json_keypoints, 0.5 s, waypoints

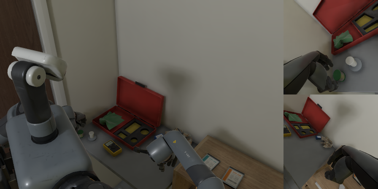R 449 38 995, 1 0 -100, 84 55 1, 20, tips 17 28 124, 25 66 125, 6 65 125, -14 65 121. L 252 587 860, -10 15 -98, -73 -69 -3, 45, tips 16 -17 124, 26 -79 125, 6 -78 125, -15 -78 121. Base. Camera 5 -552 1855, 41 71 -57, 87 -50 0
{"right": {"points": [447.4, 38.9, 1115.2, 431.7, 27.5, 995.1, 465.5, 49.5, 995.4], "thumb": [17.1, 28.4, 123.6], "index": [25.2, 65.5, 124.5], "middle": [5.6, 65.0, 124.6], "ring": [-14.2, 65.1, 121.2]}, "left": {"points": [264.0, 569.2, 978.2, 228.4, 564.7, 859.1, 275.8, 609.5, 861.1], "thumb": [16.4, -16.7, 123.6], "index": [26.5, -79.1, 125.0], "middle": [5.6, -77.7, 125.1], "ring": [-15.4, -78.4, 121.4]}, "base": [0.0, 0.0, 0.000]}

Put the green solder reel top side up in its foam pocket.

{"right": {"points": [447.4, 39.1, 1115.2, 431.6, 27.6, 995.1, 465.6, 49.7, 995.4], "thumb": [17.0, 28.5, 123.9], "index": [25.1, 65.1, 124.3], "middle": [5.6, 64.7, 124.6], "ring": [-14.5, 65.2, 121.2]}, "left": {"points": [265.7, 566.8, 948.2, 241.3, 572.7, 829.5, 267.1, 596.7, 830.6], "thumb": [17.1, -25.5, 123.0], "index": [25.6, -67.6, 124.3], "middle": [5.6, -64.8, 125.2], "ring": [-13.5, -62.2, 120.5]}, "base": [0.0, -0.1, 0.000]}
